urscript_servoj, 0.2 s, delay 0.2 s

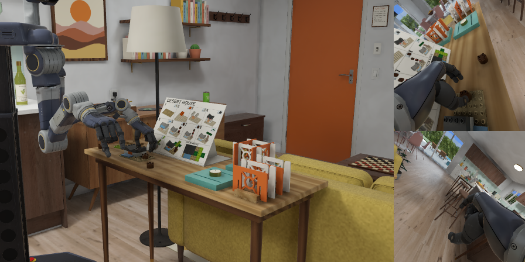R joints 43 6 22 117 5 -59 -7, 303 -598 212, 23 -39 -89, 45 -77 45, 46, tips 15 5 123, 15 89 124, 6 43 74, -10 40 66, -21 39 59. L joints -40 13 26 89 16 -63 -29, 488 2 56, 6 -9 -99, -76 64 -10, 42, tips 15 -18 124, 24 -75 126, 6 -76 125, -10 -41 61, -21 -39 56. Torso joints 630. Base. Camera 210 -1856 523, 27 94 -20, 96 -27 0
servoj([0.7500, 0.1038, 0.3890, 2.0351, 0.0788, -1.0254, -0.1162]) # right
rq_move(132) # right
set_thumb([0.015, 0.005, 0.123]) # right
set_index([0.015, 0.089, 0.124]) # right
set_middle([0.006, 0.043, 0.074]) # right
set_ring([-0.010, 0.040, 0.066]) # right
set_little([-0.021, 0.039, 0.059]) # right
servoj([-0.6898, 0.2332, 0.4477, 1.5520, 0.2723, -1.1079, -0.5139]) # left
rq_move(142) # left
set_thumb([0.015, -0.018, 0.124]) # left
set_index([0.024, -0.075, 0.126]) # left
set_middle([0.006, -0.076, 0.125]) # left
set_ring([-0.010, -0.041, 0.061]) # left
set_little([-0.021, -0.039, 0.056]) # left
set_torso([0.630])
set_base([0.000, 0.000, 0.0000])

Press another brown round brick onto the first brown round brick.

servoj([0.7491, 0.1044, 0.3883, 2.0333, 0.0768, -1.0245, -0.1151]) # right
rq_move(131) # right
set_index([0.015, 0.089, 0.125]) # right
set_middle([0.006, 0.043, 0.073]) # right
servoj([-0.7954, 0.3313, 0.3480, 1.4265, 0.1636, -1.0002, -0.4168]) # left
rq_move(134) # left
set_thumb([0.015, -0.016, 0.124]) # left
set_index([0.024, -0.077, 0.126]) # left
set_middle([0.006, -0.077, 0.125]) # left
set_ring([-0.010, -0.041, 0.065]) # left
set_little([-0.021, -0.039, 0.057]) # left
set_base([0.000, 0.000, -0.0003])
